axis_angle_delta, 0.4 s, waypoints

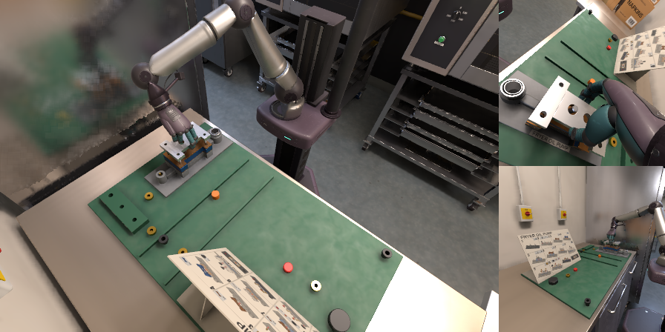R 502 -120 133, -3 -6 -100, 1 100 -6, 51, tips 15 14 124, 24 81 125, 7 81 125, -10 42 56, -22 42 51. Base. Camera 849 449 817, -47 -38 -79, -65 76 2

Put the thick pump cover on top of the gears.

position: 0.1 0.1 -0.7; rotation: 0.77 -0.07 0.63 0.8; gripper: 3.7; thumb: 0.4 4.5 -1.6; index: -0.2 -2.5 -0.5; middle: -0.1 -2.3 -0.7; ring: 0.0 0.0 0.0; little: 0.0 0.0 0.0
base: 0.0 0.0 0.0
